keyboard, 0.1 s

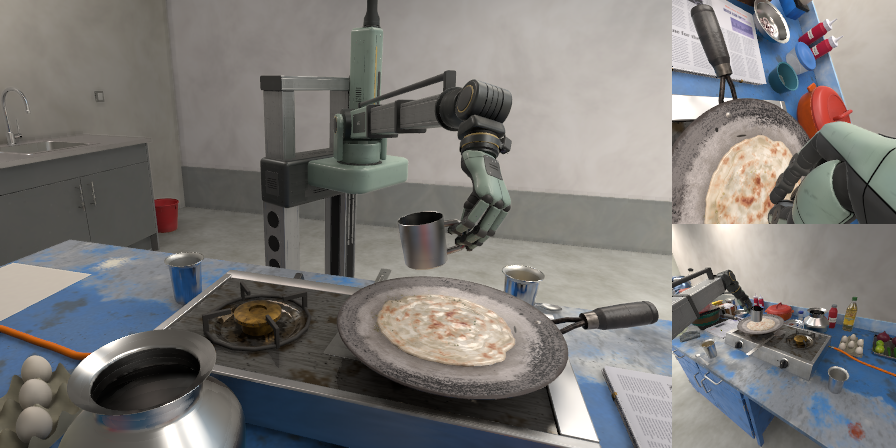R 217 240 675, -40 91 4, 31 17 -94, 0, tips 16 41 123, 22 59 126, 3 52 125, -11 40 115. Camera 496, 0 31 95, 100 -1 0

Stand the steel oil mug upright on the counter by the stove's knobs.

> a9 f3 w16 i1 j2
